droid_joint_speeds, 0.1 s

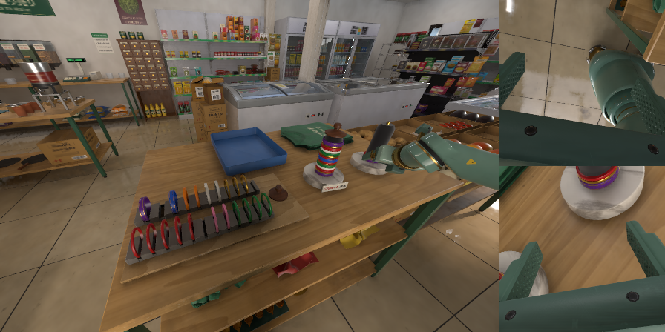R joints 104 98 -91 108 -153 64 52, 529 -627 109, 66 -47 -60, -64 -76 -10, 87. L joints 169 68 -129 109 164 -130 84, 433 378 230, -1 0 -100, 0 -100 0, 110. Torso joints 189. Base. Head -20 34. Camera 220 -30 419, 78 -28 -56, -34 -94 0

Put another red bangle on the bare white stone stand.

[0.07, -0.13, 0.34, 0.50, 0.09, 1.10, 0.00, 0.21, -0.01, -0.01, 0.00, -0.01, -0.01, 0.01, -0.01, 0.00, 0.000, 0.000, 0.000, 0.00, 0.00, 0.00]
